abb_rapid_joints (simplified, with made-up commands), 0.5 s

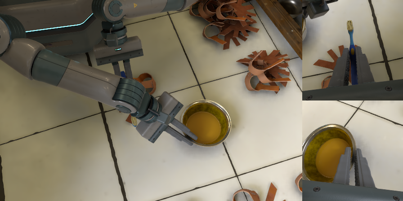R joints 56 -19 -80 43 -124 37 -148, 647 373 53, 28 63 -73, 55 -72 -41, 9. L joints 20 41 -53 136 6 -96 65, 497 216 93, 61 6 -79, 7 -100 -2, 14. Torso joints 20. Camera 931 193 917, -44 9 -89, 18 98 1
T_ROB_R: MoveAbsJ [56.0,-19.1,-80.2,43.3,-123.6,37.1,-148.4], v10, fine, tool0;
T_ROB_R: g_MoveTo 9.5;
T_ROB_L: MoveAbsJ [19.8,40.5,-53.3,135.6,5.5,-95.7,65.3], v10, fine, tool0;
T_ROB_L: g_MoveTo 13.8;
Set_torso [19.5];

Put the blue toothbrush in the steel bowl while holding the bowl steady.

T_ROB_R: MoveAbsJ [56.0,-19.1,-80.3,43.3,-123.8,37.1,-148.3], v10, fine, tool0;
T_ROB_R: g_MoveTo 0.1;
T_ROB_L: MoveAbsJ [19.2,65.2,-43.1,135.1,35.2,-76.0,53.1], v300, fine, tool0;
T_ROB_L: g_MoveTo 0.1;
